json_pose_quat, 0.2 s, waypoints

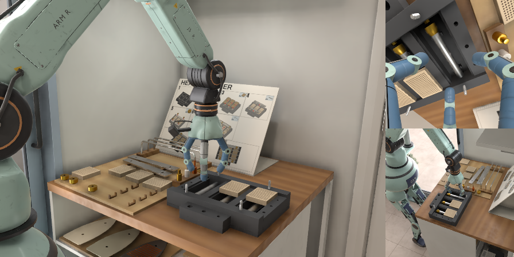R 481 -69 79, 1 -1 -100, 85 53 0, 70, tips 0 -42 146, 38 23 146, -37 21 146. Base. Camera -246 -577 405, 77 59 -24, 61 -79 2
{"arm": {"position": [0.481, -0.069, 0.079], "rotation": [0.006, 0.485, 0.874, -0.001], "gripper": 0.070, "thumb": [0.000, -0.042, 0.146], "index": [0.038, 0.023, 0.146], "middle": [-0.037, 0.021, 0.146]}, "base": [0.000, 0.000, 0.000]}

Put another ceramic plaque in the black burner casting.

{"arm": {"position": [0.466, -0.022, 0.078], "rotation": [0.002, 0.336, 0.942, -0.001], "thumb": [0.000, -0.043, 0.146], "index": [0.037, 0.022, 0.146], "middle": [-0.038, 0.022, 0.146]}}
